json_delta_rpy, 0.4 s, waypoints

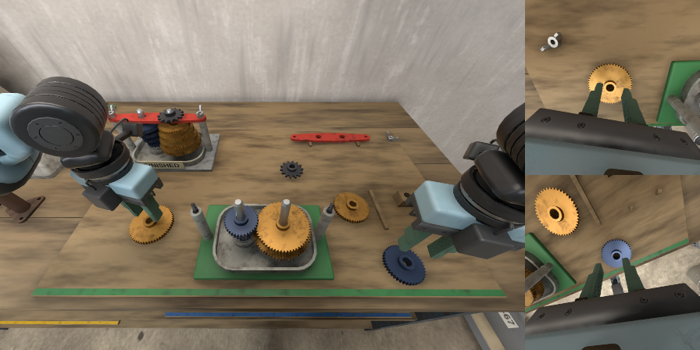R 342 -251 86, 0 1 -100, -25 -97 0, 34. L 421 226 59, 0 0 -100, -26 -96 0, 34. Base. Head 0 49. Camera 220 -1 395, 66 0 -75, 0 -100 0

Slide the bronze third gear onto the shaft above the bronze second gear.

{"right": {"position": {"x": -1.6, "y": -5.0, "z": -27.8}, "rotation": {"roll": -0.3, "pitch": 0.0, "yaw": 0.0}}, "left": {"position": {"x": 0.1, "y": 0.3, "z": -0.2}}}
